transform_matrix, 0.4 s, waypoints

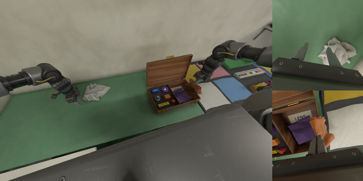R 413 -607 148, 0 0 -100, -1 -100 0, 3. L 550 290 106, 0 0 -100, 100 -1 0, 58. Base. Camera 119 -21 709, 54 -17 -83, -29 -96 0
right matrix: 1.000 -0.009 0.002 0.413 -0.009 -1.000 -0.003 -0.607 0.002 0.003 -1.000 0.148; gripper: 0.003
left matrix: 0.013 1.000 0.001 0.550 1.000 -0.013 -0.004 0.290 -0.004 0.001 -1.000 0.106; gripper: 0.058
base: 0.000 0.000 0.000

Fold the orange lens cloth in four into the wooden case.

right matrix: 1.000 -0.009 0.003 0.414 -0.009 -1.000 0.001 -0.572 0.003 -0.001 -1.000 0.124; gripper: 0.005
left matrix: 0.013 1.000 0.001 0.550 1.000 -0.013 -0.005 0.290 -0.005 0.001 -1.000 0.106
